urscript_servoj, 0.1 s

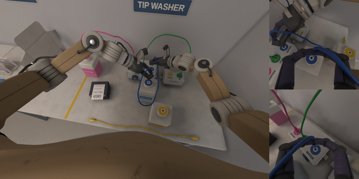R joints 39 8 -25 64 -41 -28 125, 596 -61 991, 59 59 -56, 63 -76 -14, 0, tips 0 -9 129, 0 7 131. L joints 56 14 -55 86 -63 -14 158, 432 -51 1054, 14 -75 -65, -94 -30 15, 0, tips 0 8 130, 0 -7 131. Torso joints 632. Base. Head 6 60. Camera 83 6 1485, 49 5 -87, 10 -100 0
servoj([0.6798, 0.1444, -0.4382, 1.1139, -0.7192, -0.4803, 2.1794]) # right
rq_move(255) # right
set_thumb([0.000, -0.009, 0.129]) # right
set_index([0.000, 0.007, 0.131]) # right
servoj([0.9781, 0.2523, -0.9579, 1.4996, -1.0914, -0.2460, 2.7519]) # left
rq_move(255) # left
set_thumb([0.000, 0.008, 0.130]) # left
set_index([0.000, -0.007, 0.131]) # left
set_torso([0.632])
set_base([0.000, 0.000, 0.0000])
set_head([0.0992, 1.0491])

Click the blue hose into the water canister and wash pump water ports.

servoj([0.6927, 0.1406, -0.4512, 1.0429, -0.7166, -0.4327, 2.1476]) # right
rq_move(254) # right
set_thumb([0.000, 0.006, 0.119]) # right
set_index([0.000, -0.016, 0.113]) # right
servoj([0.9623, 0.2483, -0.9735, 1.4882, -1.0762, -0.2688, 2.7450]) # left
rq_move(254) # left
set_thumb([0.000, -0.005, 0.120]) # left
set_index([0.000, 0.015, 0.115]) # left
set_head([0.0994, 1.0472])
